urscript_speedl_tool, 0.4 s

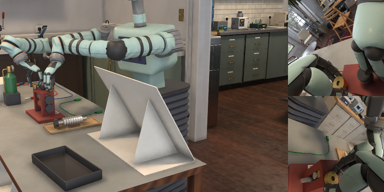R -493 356 1592, -1 100 -1, 97 1 -25, 22, tips 13 21 104, 18 56 105, 3 55 105. L -408 356 1531, -1 100 0, 20 0 98, 21, tips 12 -22 104, 18 -55 105, 3 -56 104. Base. Camera 496, 0 25 97, 100 0 0

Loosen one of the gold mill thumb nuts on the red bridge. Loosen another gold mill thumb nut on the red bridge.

speedl(in_tool([0.000, -0.002, 0.000, 0.01, 0.02, 1.47]), a=5) # right
rq_move(170) # right
set_thumb([0.001, -0.021, 0.003]) # right
set_index([0.000, 0.015, 0.003]) # right
set_middle([-0.001, 0.013, 0.001]) # right
speedl(in_tool([0.000, 0.000, 0.001, -0.01, -0.01, 1.48]), a=5) # left
rq_move(171) # left
set_thumb([-0.004, 0.027, 0.003]) # left
set_index([0.001, -0.020, 0.003]) # left
set_middle([-0.002, -0.013, 0.002]) # left
set_base([0.000, 0.000, 0.000])
